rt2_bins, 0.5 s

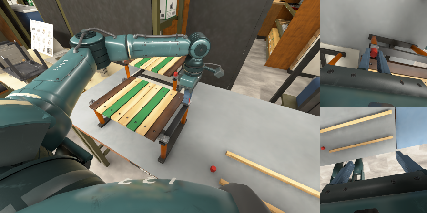R 328 -378 260, 0 0 -100, 0 -100 0, 110. L 503 140 167, 1 0 -100, -100 1 -1, 19. Base. Head 30 45. Camera 98 40 515, 62 35 -70, 49 -87 0

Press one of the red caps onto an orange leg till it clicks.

0 128 128 128 128 128 128 0 128 128 135 128 128 128 255 128 128 128 128 128
